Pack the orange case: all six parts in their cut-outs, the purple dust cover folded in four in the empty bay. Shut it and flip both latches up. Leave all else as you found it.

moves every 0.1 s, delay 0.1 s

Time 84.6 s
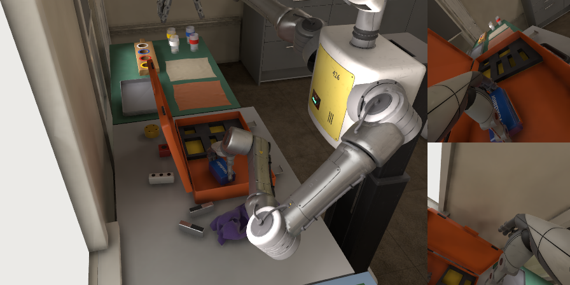C538 R478599537500600500402500482104t509490633i525612635m507613635r489613631e524593612 L512724498500600500546500411100t509509633i525393636m506393636r489394631e539678389

Lt503450497i499528502m500515500r500508501
Lt502452497r500509501
Lt502452497
Lt502452497
Lt502452497
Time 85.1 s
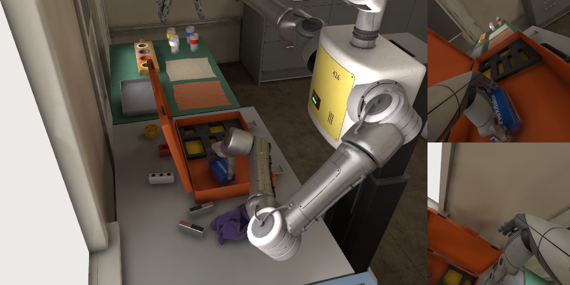C538 R478599537500600500402500482104t509490633i525612635m507613635r489613631e524593612 L512724498500600501546501411094t510504634i525393636m507393635r489393631e540679389

L501496499t502452497
L501489499t502452497
L501477500t502452497
L500463501t502452497
L496454507500501500500t502452497e476472506
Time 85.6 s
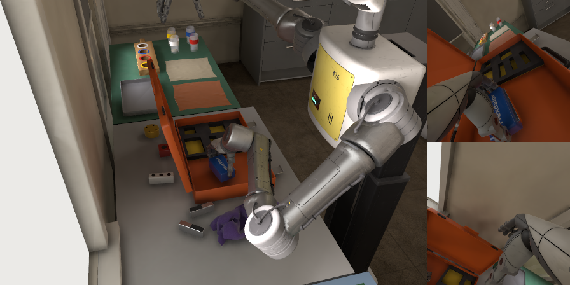C538 R478599537500600500402500482104t509490633i525612635m507613635r489613631e524593612 L511718498500600501546501411094t510504634i525393636m507393635r489393631e538677389

L488454518500503500500t502452497e469467517
L480466531500506500500t502452497e468469529
L473482540500508500500t502452497
L469493544500508500500t502452497
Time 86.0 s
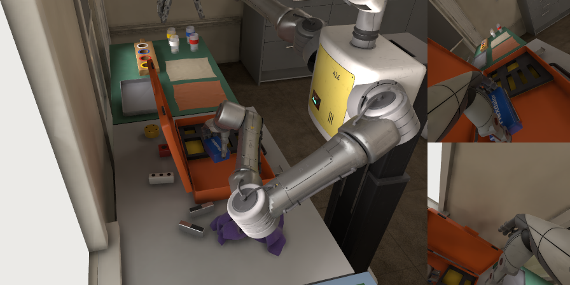C538 R478599537500600500402500482104t509490633i525612635m507613635r489613631e524593612 L505703508500600500541500409094t510504634i525393636m507393635r489393631e527665395

L468496545500508501500t502452497
L469499544501509501500t502452497
L471503542501509501500t502452497
L476511535501507501500t502452497
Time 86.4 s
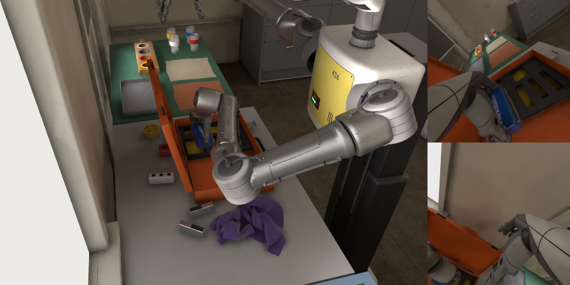C538 R478599537500600500402500482104t509490633i525612635m507613635r489613631e524593612 L491703527501600499528499404094t510504634i525393636m507393635r489393631e518657415

L484521524501504502500t502452497
L491525512t502452497
L497520503t502452497i498528502
L500512499t502452497
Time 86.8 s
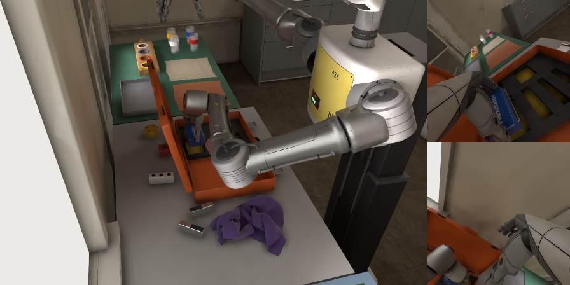C538 R478599537500600500402500482104t509490633i525612635m507613635r489613631e524593612 L485712536501600499523499403094t510504634i525393636m507393635r489393631e517657428

L502505499501500501500t502452497
L501499499t502452497
Lt502452497
Lt502452497
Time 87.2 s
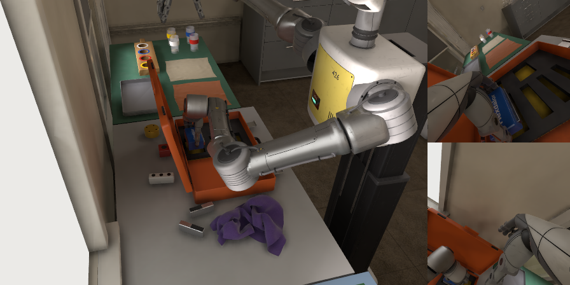C538 R478599537500600500402500482104t509490633i525612635m507613635r489613631e524593612 L485715536500600500523500403094t510504634i525393636m507393635r489393631e518659428

L502499498t502452497
L502501497t502452497
L502502497501500501500t502452497
L502502498t502452497
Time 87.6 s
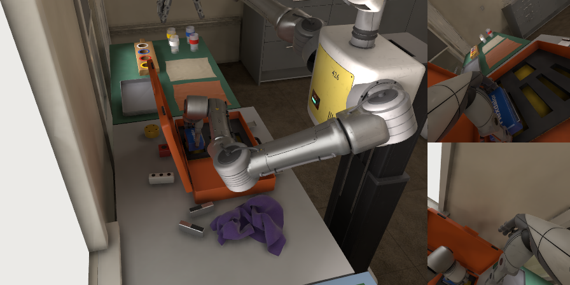C538 R478599537500600500402500482104t509490633i525612635m507613635r489613631e524593612 L485716536500600500523500403094t510504634i525393636m507393635r489393631e519660428

L502502498t502452497
L502503499t502452497
L501503499t502452497
L501503499t502452497
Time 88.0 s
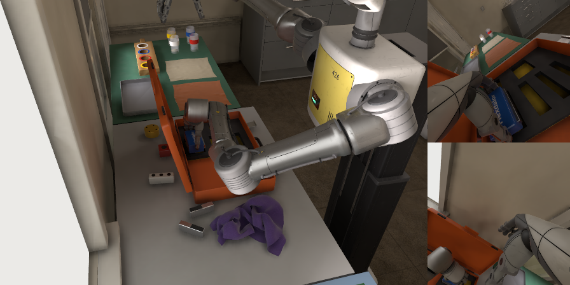C538 R478599537500600500402500482104t509490633i525612635m507613635r489613631e524593612 L485718536499600501523501403094t510504634i525393636m507393635r489393631e519662427

L502503499t502453497
L501497499t502452497
L502497499t502452497
Lt502452497
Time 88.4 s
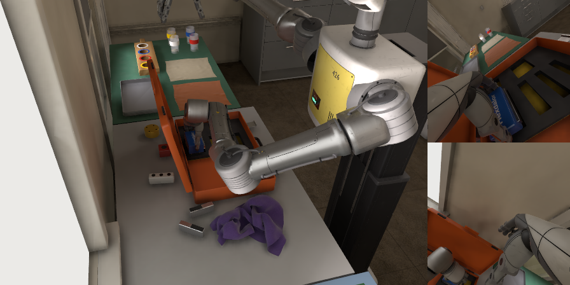C538 R478599537500600500402500482104t509490633i525612635m507613635r489613631e524593612 L485719535499600500523500403094t510504634i525393636m506393635r489393631e519662428

Lt502453497
L501497499t502453497
Lt502453497
Lt502453497
L502498499t502453497
L502499499t502453497
L502501499t502453497
Lt502453497
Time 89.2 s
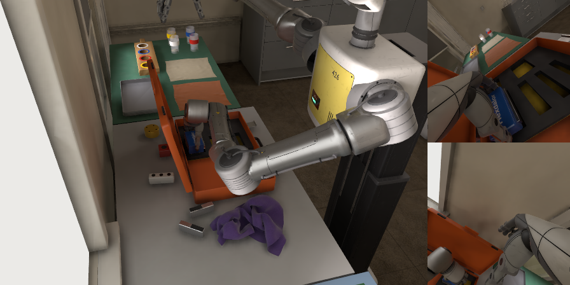C538 R478599537500600500402500482104t509490633i525612635m507613635r489613631e524593612 L485719535499600501523501403094t510504634i525393636m506393635r489393631e520662428

Lt502453497
L501500499t502453497
L501498499t502453497r501510501
L502498499t501453497
